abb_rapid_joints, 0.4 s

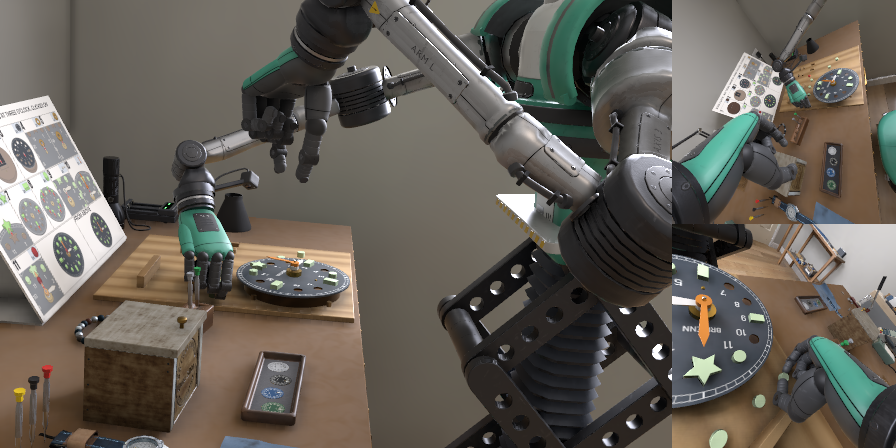R joints 72 17 -92 47 119 -71 -99, 512 -51 788, 1 0 -100, -47 88 0, 2, tips 18 34 106, 18 58 107, 7 44 72, -10 40 64, -21 39 57. L joints 26 58 -2 125 87 -89 -15, 401 231 1062, 0 0 -100, -57 82 0, 17, tips 15 -24 124, 15 -69 126, 7 -43 74, -10 -40 66, -21 -39 60. Torso joints 290. Base. Camera 386 1011 1206, -5 -97 -26, -99 3 10
T_ROB_R: MoveAbsJ [72.4,16.9,-91.8,47.4,118.9,-70.7,-99.1], vmax, fine, tool0;
T_ROB_R: g_MoveTo 2.4;
T_ROB_R: Set_thumb [17.8,33.6,105.6];
T_ROB_R: Set_index [18.3,58.2,107.4];
T_ROB_R: Set_middle [6.6,43.8,72.0];
T_ROB_R: Set_ring [-9.6,40.4,63.8];
T_ROB_R: Set_little [-21.3,39.0,57.4];
T_ROB_L: MoveAbsJ [26.4,58.2,-1.9,124.7,86.7,-88.8,-14.8], vmax, fine, tool0;
T_ROB_L: g_MoveTo 17.3;
T_ROB_L: Set_thumb [15.2,-23.9,124.1];
T_ROB_L: Set_index [15.4,-69.5,125.8];
T_ROB_L: Set_middle [6.6,-43.0,73.8];
T_ROB_L: Set_ring [-9.9,-40.1,66.2];
T_ROB_L: Set_little [-21.2,-38.8,59.8];
Set_torso [290.3];
Set_base [0.0,0.0,0.0];

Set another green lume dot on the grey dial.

T_ROB_R: MoveAbsJ [75.3,28.5,-93.3,70.8,116.7,-66.3,-87.9], vmax, fine, tool0;
T_ROB_R: g_MoveTo 0.0;
T_ROB_R: Set_thumb [17.8,36.8,104.7];
T_ROB_R: Set_index [19.3,53.2,105.8];
T_ROB_R: Set_middle [6.7,43.9,67.3];
T_ROB_R: Set_ring [-9.5,40.4,59.3];
T_ROB_R: Set_little [-20.3,40.0,54.4];
T_ROB_L: MoveAbsJ [26.2,58.2,-1.9,124.8,86.6,-88.7,-14.8], vmax, fine, tool0;
T_ROB_L: g_MoveTo 17.6;
T_ROB_L: Set_index [15.3,-69.2,125.7];
T_ROB_L: Set_middle [6.6,-43.1,74.0];
T_ROB_L: Set_ring [-9.9,-40.2,65.6];
T_ROB_L: Set_little [-21.0,-38.7,59.8];
Set_torso [291.4];
Set_base [0.0,-0.1,0.0];
